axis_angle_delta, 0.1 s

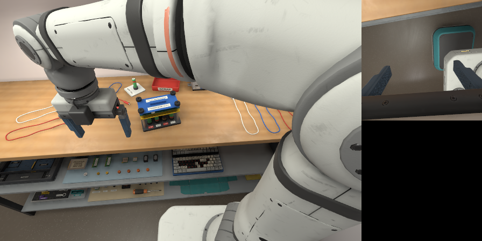R 264 339 252, 0 0 -100, 0 -100 0, 110. Base. Camera 2 149 582, 67 -1 -74, -1 -100 0

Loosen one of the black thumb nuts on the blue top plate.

position: 0.0 0.0 0.0
base: 0.2 0.0 0.0
